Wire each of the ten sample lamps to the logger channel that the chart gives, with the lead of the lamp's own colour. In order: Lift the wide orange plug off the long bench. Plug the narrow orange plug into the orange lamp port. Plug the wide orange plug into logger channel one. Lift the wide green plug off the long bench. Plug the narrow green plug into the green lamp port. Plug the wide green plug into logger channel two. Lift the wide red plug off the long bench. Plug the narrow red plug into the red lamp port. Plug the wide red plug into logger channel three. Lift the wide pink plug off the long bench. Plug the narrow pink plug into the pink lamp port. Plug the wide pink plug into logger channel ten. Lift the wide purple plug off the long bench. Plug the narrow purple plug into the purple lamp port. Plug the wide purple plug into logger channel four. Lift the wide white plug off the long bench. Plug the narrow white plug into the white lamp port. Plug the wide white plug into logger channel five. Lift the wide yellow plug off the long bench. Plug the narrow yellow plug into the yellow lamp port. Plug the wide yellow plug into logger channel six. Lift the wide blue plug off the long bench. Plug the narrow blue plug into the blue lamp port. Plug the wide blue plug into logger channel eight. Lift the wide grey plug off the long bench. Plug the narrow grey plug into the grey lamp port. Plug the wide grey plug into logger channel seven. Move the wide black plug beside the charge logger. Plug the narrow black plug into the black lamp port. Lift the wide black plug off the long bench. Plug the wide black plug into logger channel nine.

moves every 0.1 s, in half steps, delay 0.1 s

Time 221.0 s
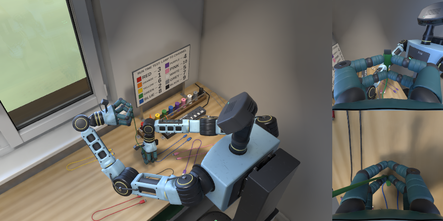C544 R473819475495595470448523582000t518494631i519506631m481508631r481492631e551759482 L464705459595500532532500405010t519513608i519487608m481494609r481506609e456755404

hold
hold
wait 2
R503486501
R502468504 L503500501500498500500
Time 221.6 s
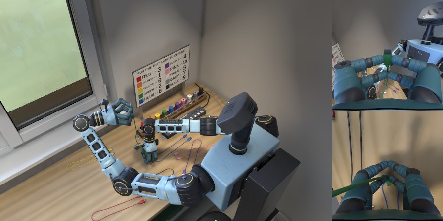C544 R473819475495595470448524582000t518494631i519506631m481508631r481492631e552759482 L464705459595500532532500405010t519513608i519487608m481494609r481506609e456755404

R497438508 L501502511500492500500
R494412512 L496506524500482500500
R492394517501502502500t500506498i500491496m500489496r500511496 L488514550500464500500
R495386522500504504500t500507497i500489495m500487494r500513494 L479522572501446502500
